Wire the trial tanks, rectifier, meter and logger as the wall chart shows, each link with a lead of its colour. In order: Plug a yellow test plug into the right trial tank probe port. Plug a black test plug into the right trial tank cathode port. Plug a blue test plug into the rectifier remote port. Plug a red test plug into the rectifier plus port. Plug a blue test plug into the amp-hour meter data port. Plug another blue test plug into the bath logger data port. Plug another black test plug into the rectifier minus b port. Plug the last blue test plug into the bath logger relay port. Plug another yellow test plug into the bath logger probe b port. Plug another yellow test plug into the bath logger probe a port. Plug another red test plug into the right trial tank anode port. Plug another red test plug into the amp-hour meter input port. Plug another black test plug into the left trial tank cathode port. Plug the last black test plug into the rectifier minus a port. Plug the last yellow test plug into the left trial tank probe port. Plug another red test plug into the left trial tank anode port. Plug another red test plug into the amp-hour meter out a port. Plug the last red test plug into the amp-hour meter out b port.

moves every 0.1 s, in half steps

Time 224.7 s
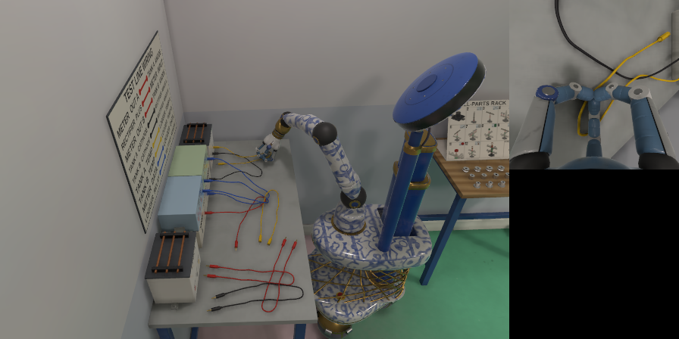C539 R505782620449586491444474579005t500489632i508505631m491505631e567704554

Rt500491500
Rt500497499m496502500
Rm499500500
hold
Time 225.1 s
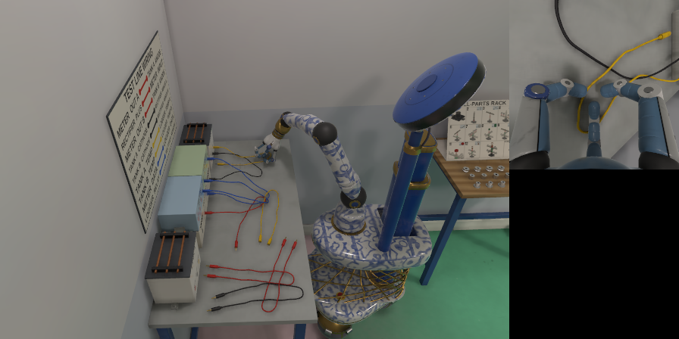C539 R505782620449586491444474579023t500480632i516509633m483510632e567704554

R500498500
R500494500
R500484500
R502474499
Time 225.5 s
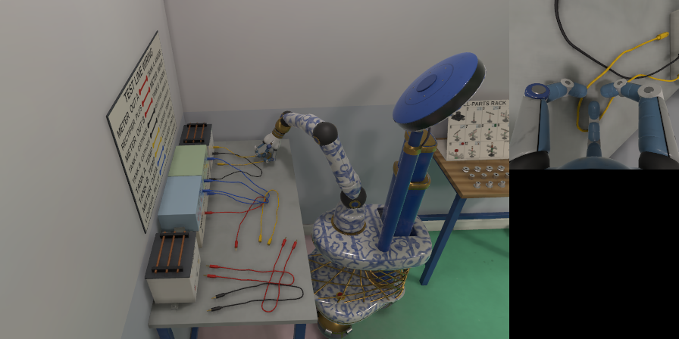C539 R505780620449586492444474579023t500480632i517509633m483510633e567704554

R500464500e506496492
R500458500
R499464498
R500476500
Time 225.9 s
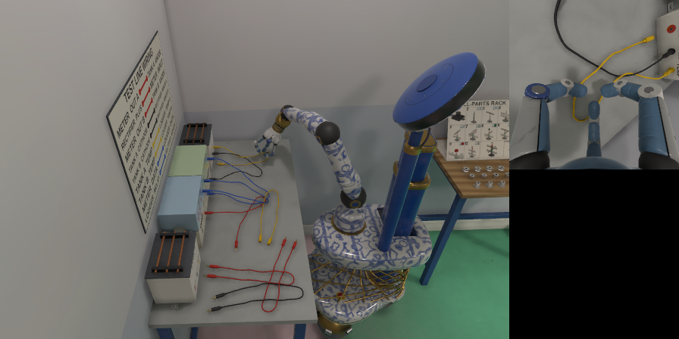C539 R505772620449586492444474579023t500480632i517509633m483510633e569702552

R498488501
R500496500
hold
hold
hold
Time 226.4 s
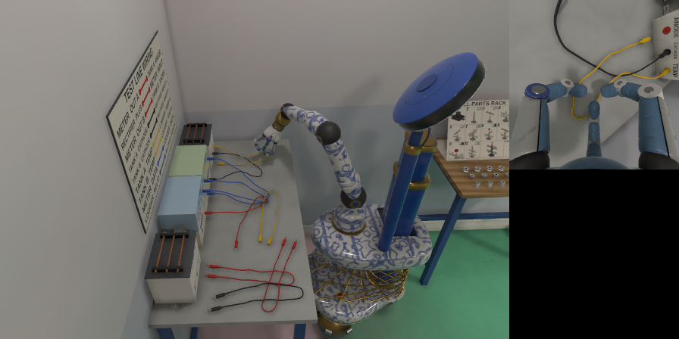C539 R505771620449586492444474579023t500480632i517509633m483510633e570702552

R482498497500502500500
R463494495500506500500
R438496490500512500500
R418498486500516500500
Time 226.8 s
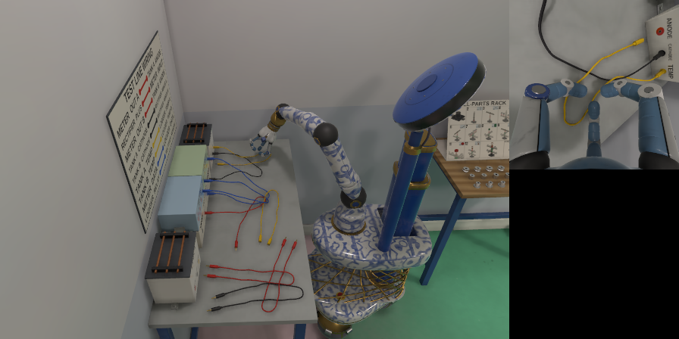C539 R497770619449586494448475581023t500480632i517509633m483510633e566704551

R407500486500516500500
R407502486501516502500e446530484
R407504486501518502500
R407508486501518502500
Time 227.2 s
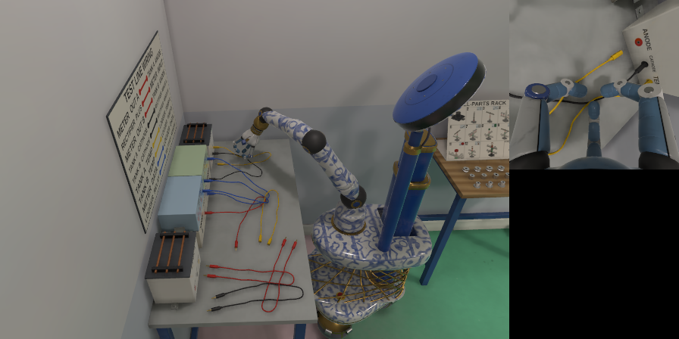C539 R477771616449586500458475587023t500480632i517509633m483510633e554711549

R420516492501514502500
R437522495501510502500
R459522496
R477516499501502504500
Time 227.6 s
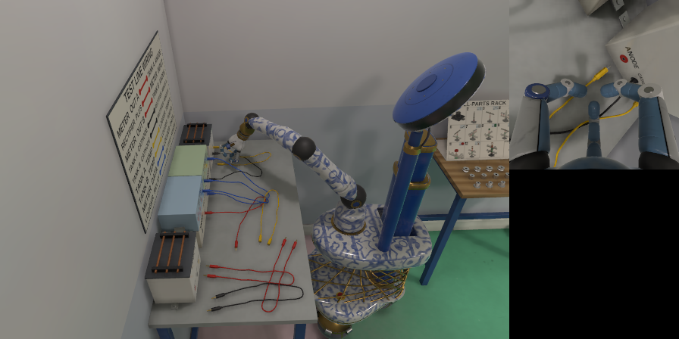C539 R463774615450586504465475590023t500480632i517509633m483510633e546718549

R490508501
hold
hold
hold
hold
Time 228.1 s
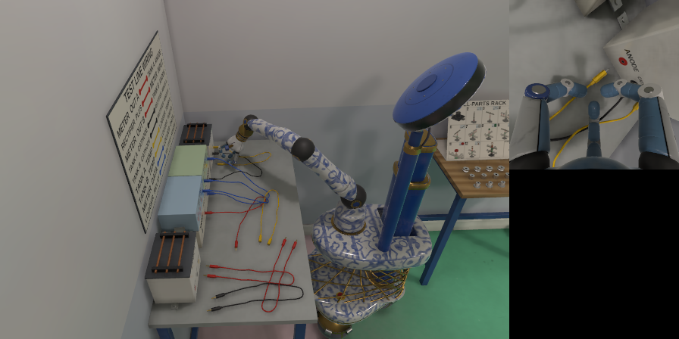C539 R461776615448586505466474590023t500480632i517509633m483510633e545718549

R493506498
R486514496
R480522496
R479526498
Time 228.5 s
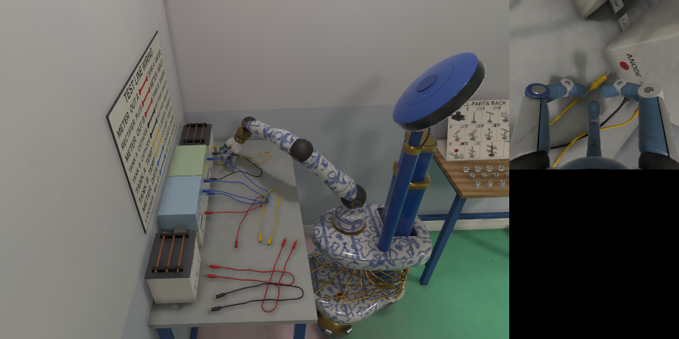C539 R458779614449586505466474590023t500480632i517509633m483510633e543720549

R484526503
R491522505
R496512506
hold
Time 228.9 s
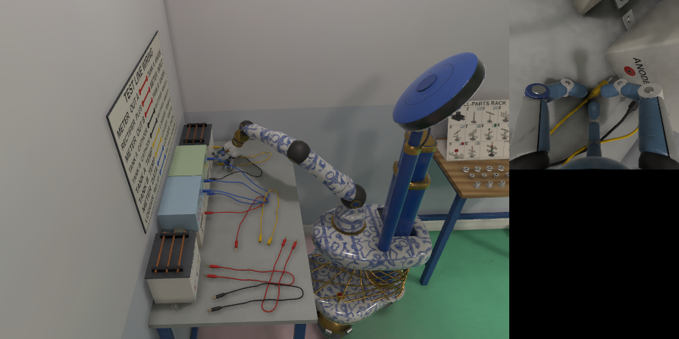C539 R456784615449586505466474590023t500480632i517509633m483510633e541722550

hold
hold
R500502500
R501504502
R499506503
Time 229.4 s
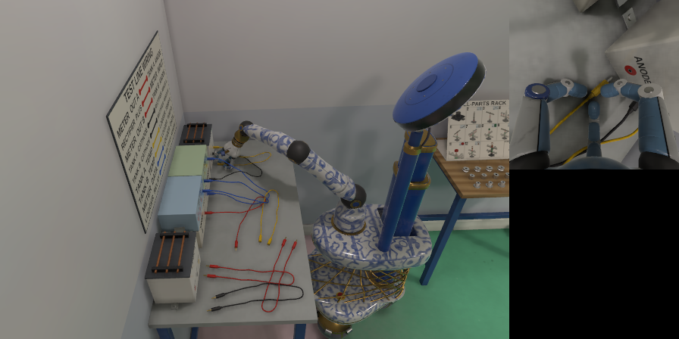C539 R456784615448586505466474590023t500480632i517509633m483510633e541723550

R499508503
R499508503
R499506504
R500500500
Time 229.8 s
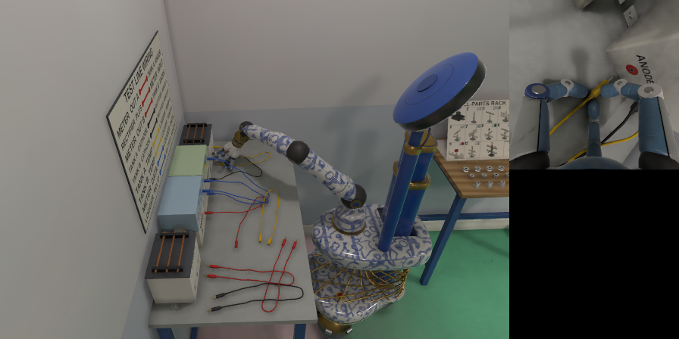C539 R455785616448585505466474590022t500480632i517509633m484509632e540723551

hold
Rt500500501
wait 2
R500500500
Rt500505500i496498500m504498500
hold
Rt500505500i496498500m504497500
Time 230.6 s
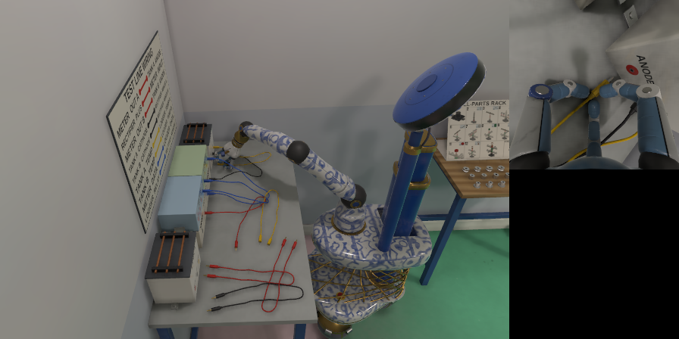C539 R456785616448586505466474590016t500484633i514508633m486508633e540723551

Rt500504500i495497500m504497500
Rt500504500m504497500
Rt500504500i500500499m505498500
Rt500505500i501501500m501500500
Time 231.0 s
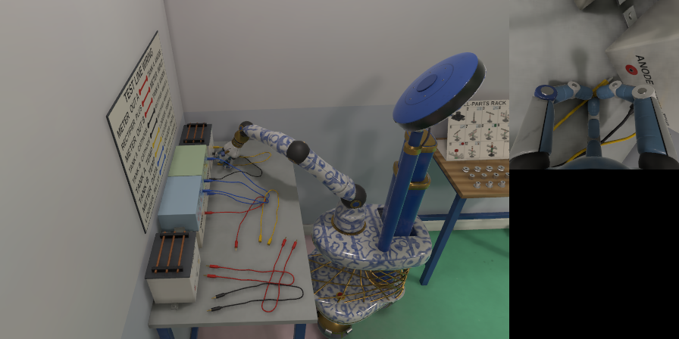C539 R456785616448585505466474590007t500489633i511506633m490506633e540723551

Rt500500499i499499499m502499498
Rt500502497i494497497m504497496
Rt500504496i491495495m507495494
Rt500506496m508495494
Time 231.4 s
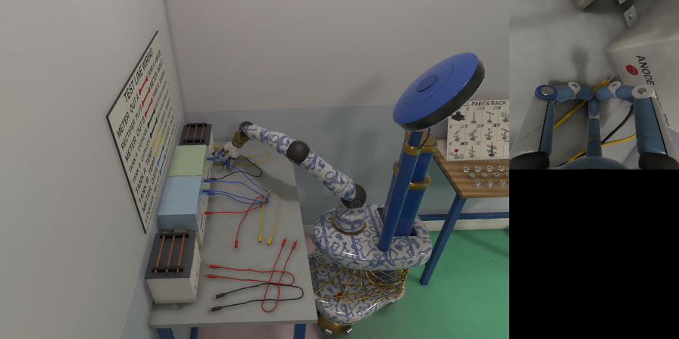C539 R456785616448585505466474590005t500489633i509505630m490505633e540723551

R500502500i495497498m509495494
R500504500i497498499
Ri497498499
R500502500
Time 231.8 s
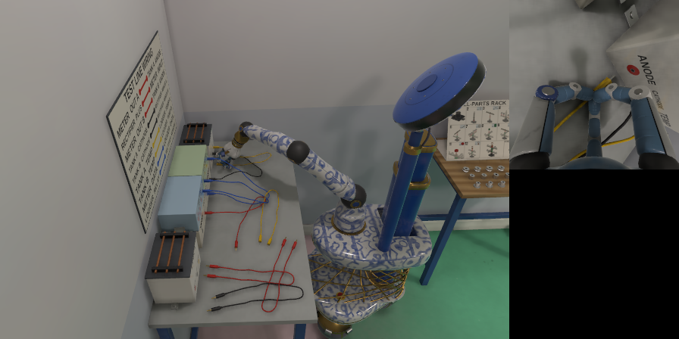C539 R456785616448585505466474590001t500490632i506503629m492505632e540723551

hold
R500498500t500506496i495497498m509494494
R500492500t500507496i494497497m509494493
R500484500t500506496i496498498m508495494
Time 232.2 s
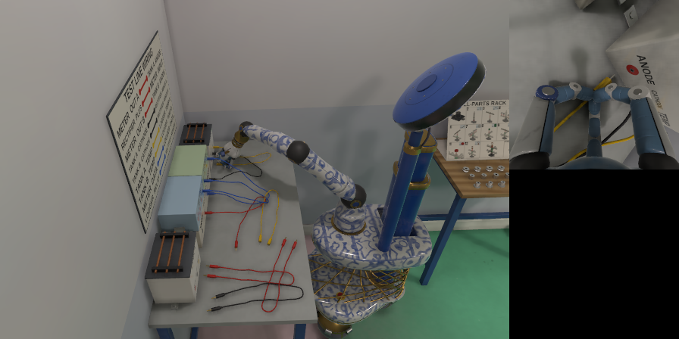C539 R456785616448585505466474590001t500491632i506503630m492505633e541723551

R500476500
R500472500t500506496m508494494
R500474500
R500478500
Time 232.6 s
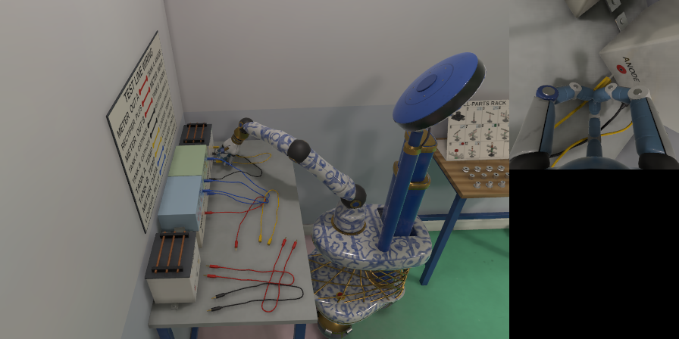C539 R456780615448586505466474590001t500491632i506503630m492505633e541722551

hold
hold
hold
R504482499t500507495i494497496m509494492
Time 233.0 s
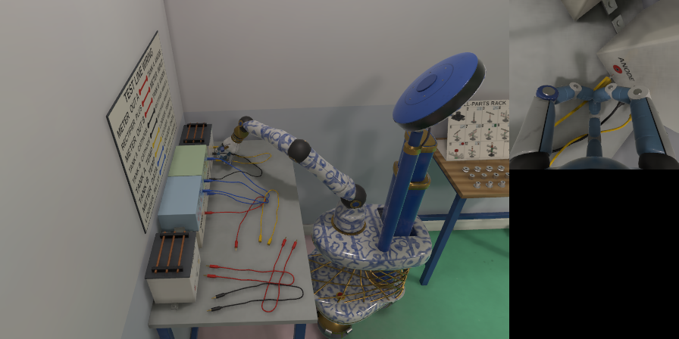C539 R456778615448586505466474590001t500491633i506503630m492505633e542722551

R508460493t500508495m510493492
R519438481500498500500
R528422470501498502500i493496495
R537420457501498502500m511492491
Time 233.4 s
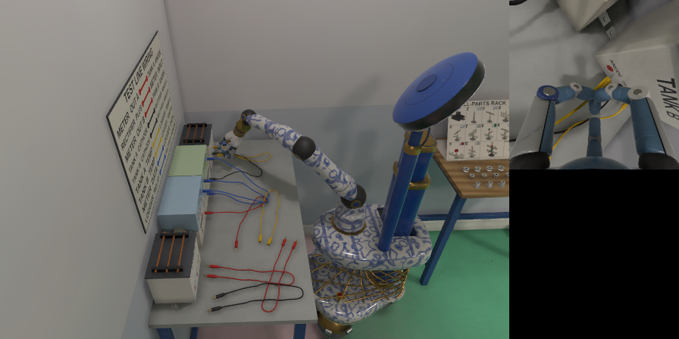C539 R460765612448585505466474590000t500491633i506503630m493506633e547716549

R541426443501496504500t500509494i492495494m512492490e554456458
R539436431499496504500t500510493i490494493m513491489
R535444419499496504500t500511492i489494491m515490487
R528458411499494504500
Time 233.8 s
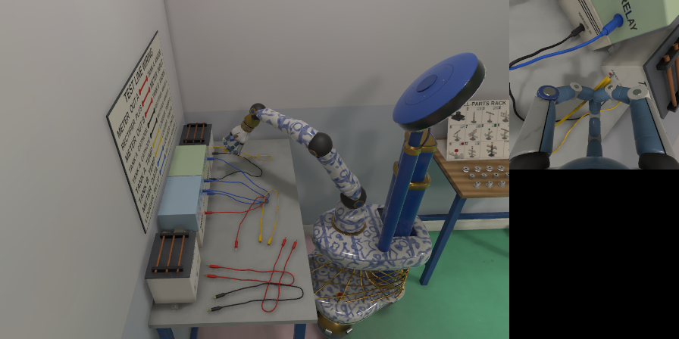C539 R468751597444583504464472589000t500491633i505503630m493506633e562706539

R520472405499494504500
R501492405499494504500
R480512410499494504500t500510493i491495493m513491489e526492471
R459524438501496504500t500508494i493496495m511492491
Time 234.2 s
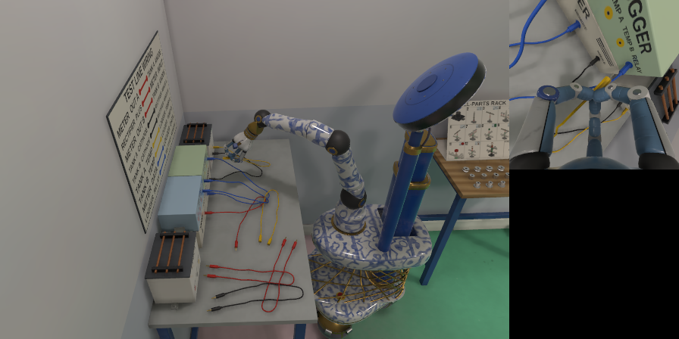C539 R468749576440580501462470587000t500491633i505503630m493506633e575701532

R448528468501498502500
R456524489t500509494i492495494m512492490
R472514496t500510493i491495493m513491489
R487504500t500509494i492495494m512492490
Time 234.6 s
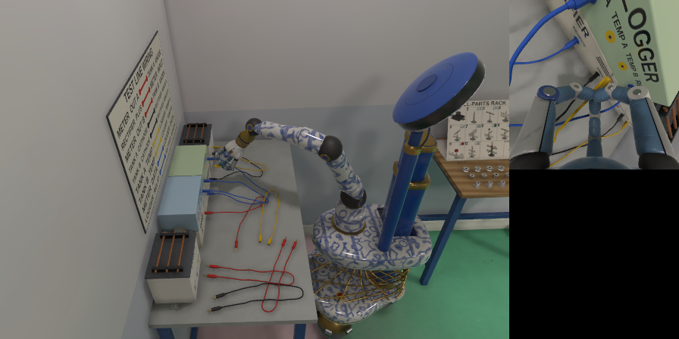C539 R459754572440580501461470587000t500491633i505503631m493506633e567704530

Rm511492491
R500500500
hold
hold
hold
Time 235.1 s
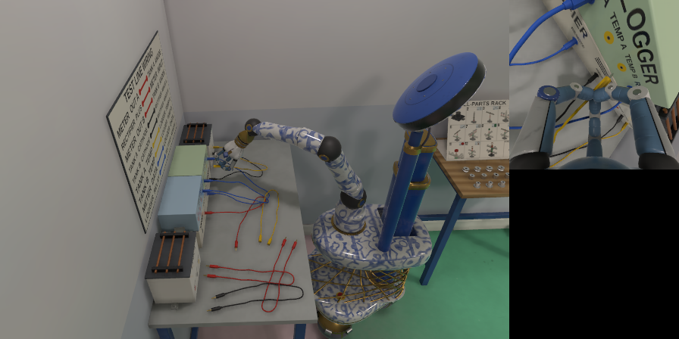C539 R459754572440580501461470587000t500491633i505503631m493506634e566704530

R491496499500502500500
R482492497
R482492497501502502500
R487496498
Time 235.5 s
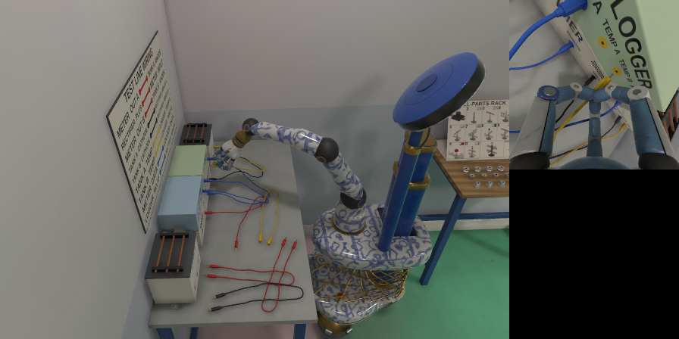C539 R456753572440580502462469587000t500491633i505503631m493506634e564706529

R490500501
R491504505
R494506506
R495506504
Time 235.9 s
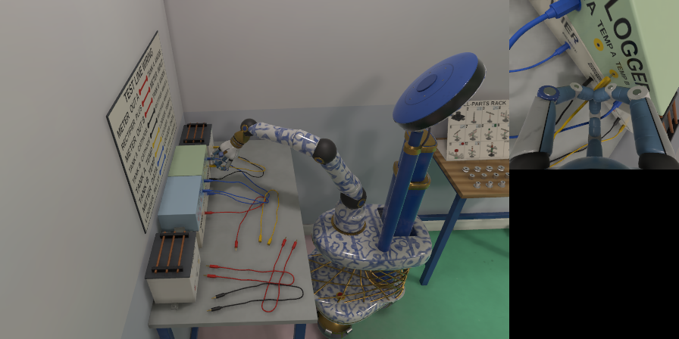C539 R454753572439579502463469588000t500491633i505503631m493506634e562707529

R496502501
R495498497
hold
hold
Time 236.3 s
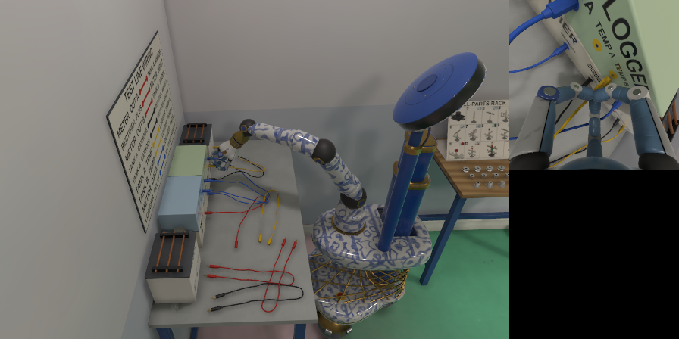C539 R453753572439579502463469588000t500491633i505503631m493506634e561707529

Rt500510493i491495493m513491489
Rt500511492i490494492m514490488
Rt500512491i489493490m515490486
R494498500499500503500
R490498501
R487500500501500502500
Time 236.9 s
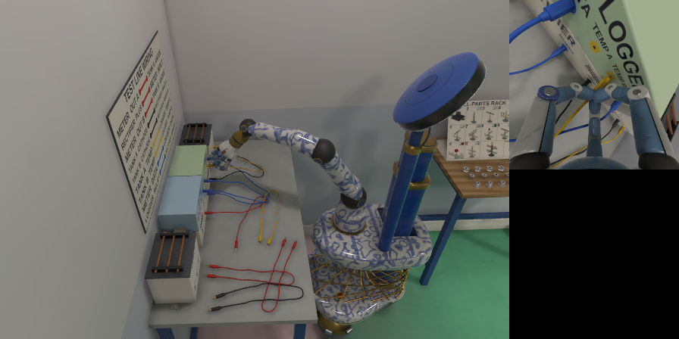C539 R452753572438579502463469588000t500491633i505503631m493506634e561707530

R487502500501500502500
R485500500
R484502501501500502500
R481502500
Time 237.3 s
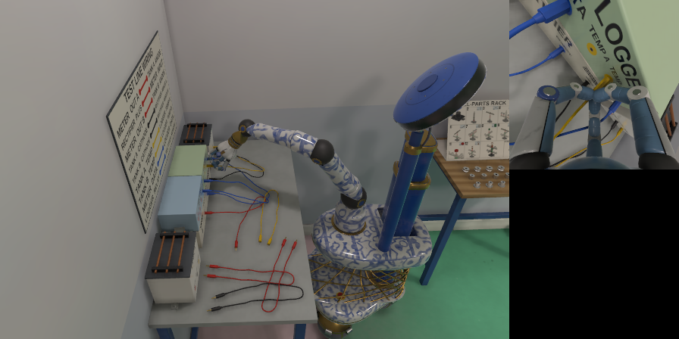C539 R450753572438578502463469588000t500491633i505503630m492505633e560708530

R481502500
hold
Ri489494491
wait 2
R491504499t500511492i491495492m514492488
R496504499t500503496i498499497m506497494
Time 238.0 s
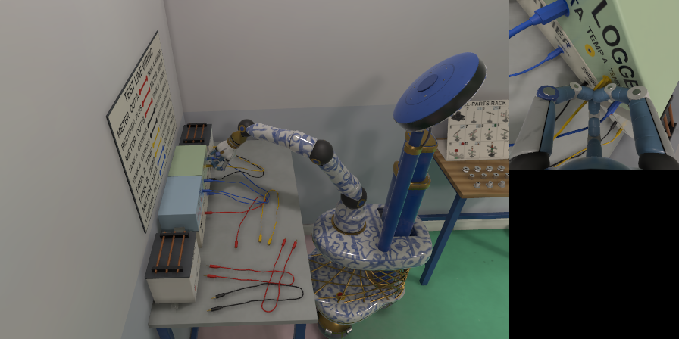C539 R450753572437578502463468588000t500491633i505503630m492505633e559708530

R497502499t500494499i507504501m496502498
R500500500t500498500i505503503m498501500
R515490500t500492501i509505503m493504501
R533476498t500493501i511506503m492504501
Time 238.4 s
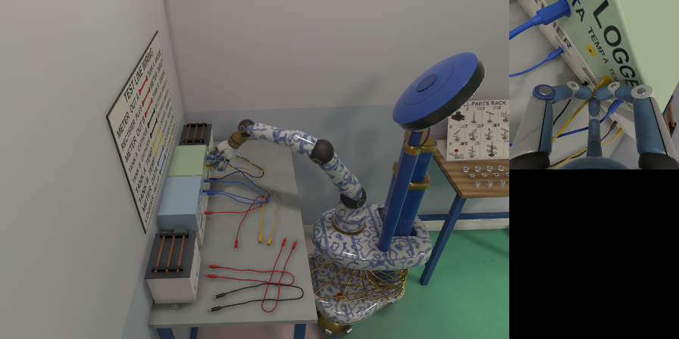C539 R451752572437578502463468588009t500487632i510506632m489507632e561707530

R558460492500498500500i507504501
R578456481499492498500m497502500e582462505
R579478458501478496500
R569508432500466494500
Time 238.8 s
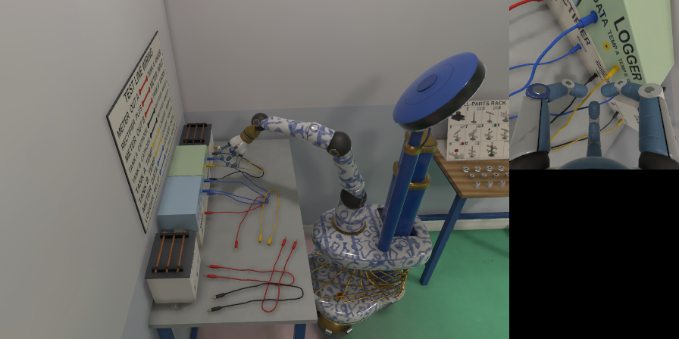C539 R466745567437578497456468584023t500481633i517510633m483510632e577700532

R562524419500462494500
R559528416500460494500
R557530415500460494500
R557532415500460494500
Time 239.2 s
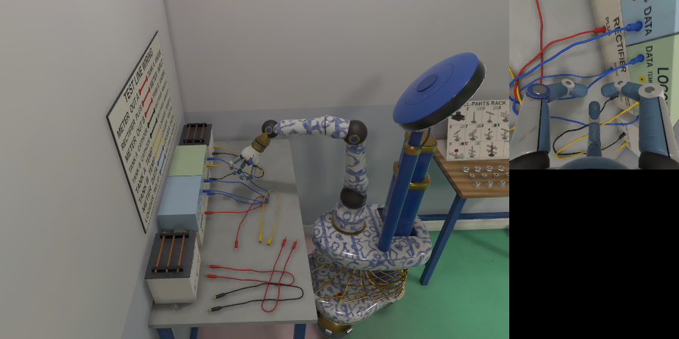C539 R479752548444580480433470567023t500481633i517510633m483510632e594696545

R559534414502460493500
R557534415502460493500
R557534417502460493500
R557534417503458495500
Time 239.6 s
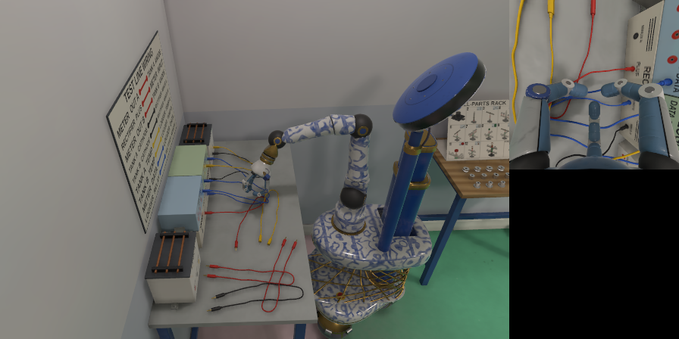C539 R492759529455583466415471543023t500481633i517510633m483510632e600696554

R557532415503458495500e505504523
R557532415503460495500
R555534417503460495500
R554534420503462495500
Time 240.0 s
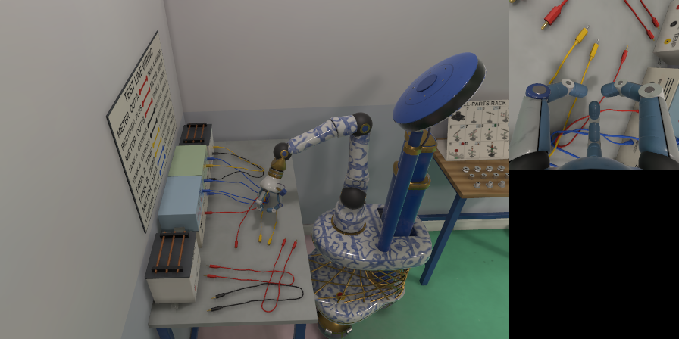C539 R505767510469585457405473514023t500481633i517510633m483510632e601696557

R544536427501468497500
R531536440501476497500
R516530459501484497500
R505522477499492498500
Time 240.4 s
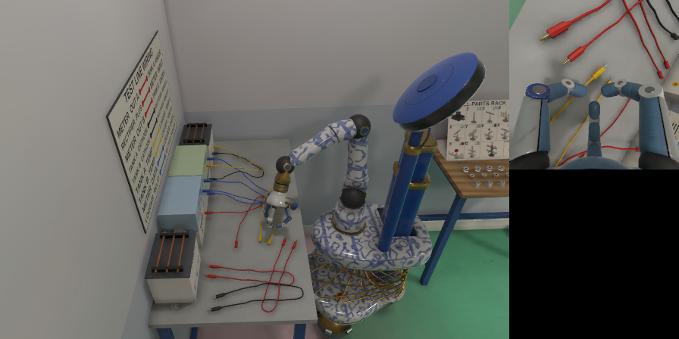C539 R512774497479586454403474496023t500481633i517510633m483510632e598696552

R501510491
R501502497
hold
hold
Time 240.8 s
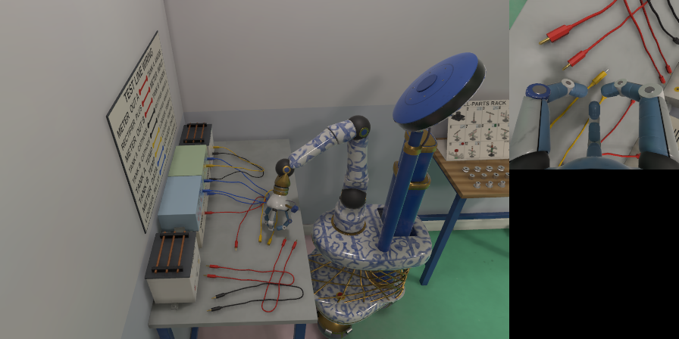C539 R513776495480586453403475494023t500481633i517510633m483510632e597696551

hold
R500506494500498500500
R500514485500496500500
R496522482500496500500
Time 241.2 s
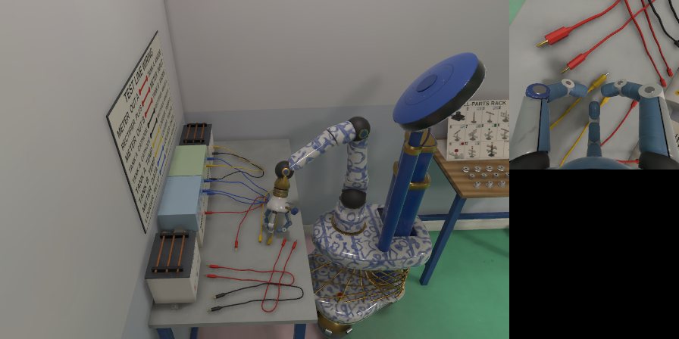C539 R513778493481586452404475492023t500481633i517510633m483510632e596696549

R496528480500496500500
R493526485
R492520494501498502500
R496512499
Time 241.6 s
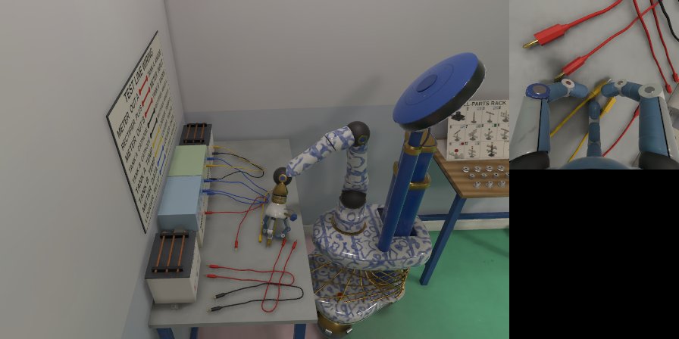C539 R511783490482586452404474490023t500481633i517510633m483510632e594696540

hold
R500500500
hold
hold
R498502501
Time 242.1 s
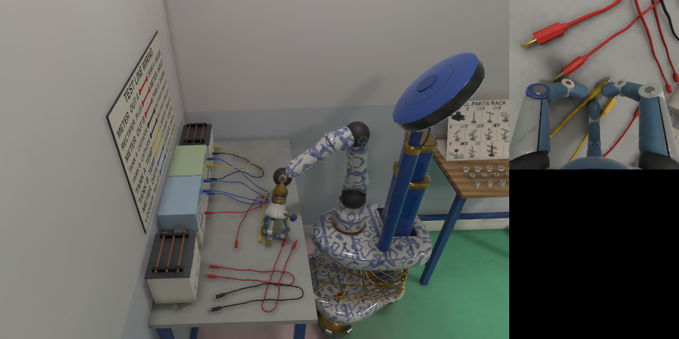C539 R511784490482586452404474490023t500481633i517510633m483510632e594696540

R496506501
R496508501
R496506501
R496506499
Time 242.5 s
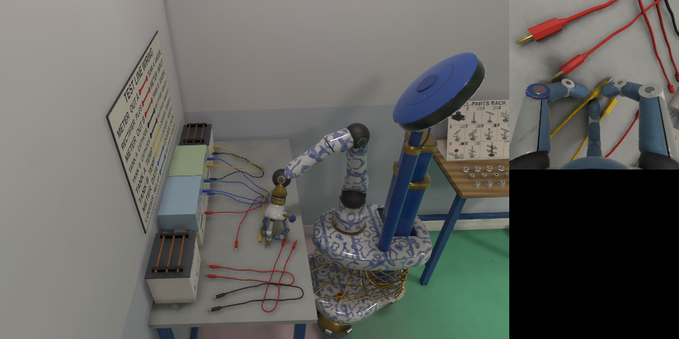C539 R510785490482586452404474490023t500481633i517510633m483510632e593696537

R496508499
R496508501
R500498500
R502498499m499500501
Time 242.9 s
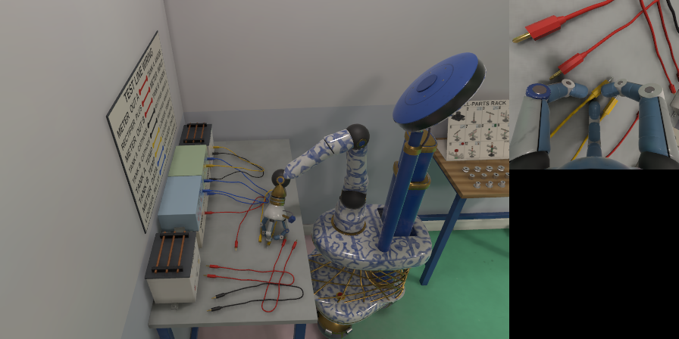C539 R510785491482586452404475490022t500481632i517510633m484510632e593696536

Rt500499501
Rt500499500
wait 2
Rt500505500i495498500m504497500
hold
